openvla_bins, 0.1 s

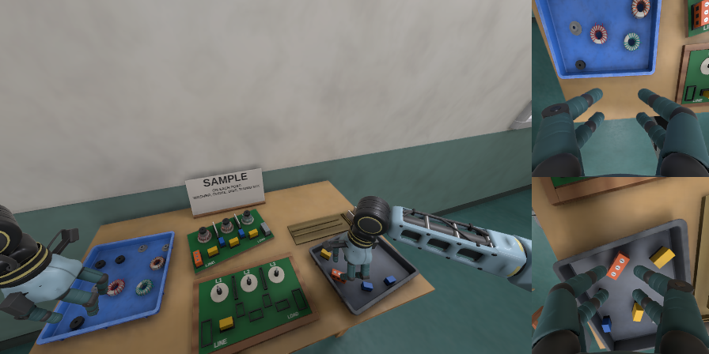R 236 265 526, -1 81 58, -10 -58 81, 33, tips 19 -25 131, 19 25 131, -19 25 131, -19 -24 131. L -372 252 354, 0 81 58, 98 -11 15, 44, tips 19 30 131, 19 -30 131, -19 -30 131, -19 31 131. Base. Camera 587, 0 -81 -58

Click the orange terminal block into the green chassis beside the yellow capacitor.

128 128 128 128 128 128 76 128 128 128 128 128 128 128 128 128 128 128 128 128 128 128 128 128 128 102 128 128 128 128 128 128 128 128 128 128 128 128 128 128 128
